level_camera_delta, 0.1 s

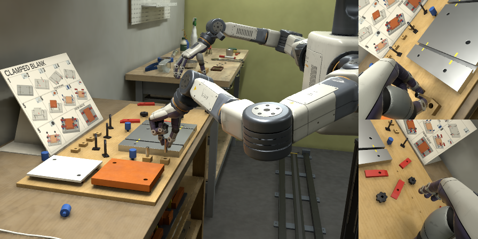R 58 317 1697, 0 100 0, -95 0 -32, 96, tips 15 -12 123, 21 106 124, 4 106 125, -13 107 122, -28 104 102. L -29 417 1158, -3 100 3, 79 4 -61, 0, tips 15 -37 124, 16 -58 125, 7 -44 65, -9 -41 57, -21 -41 52. Base. Camera 494, 1 29 96, 100 -3 0

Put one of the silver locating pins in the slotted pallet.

R500500500500500500500t500500500i500500500m500500500r500500500l500500500 L506488542500500500500t501494498i501506498m500500498r499499499l500500500
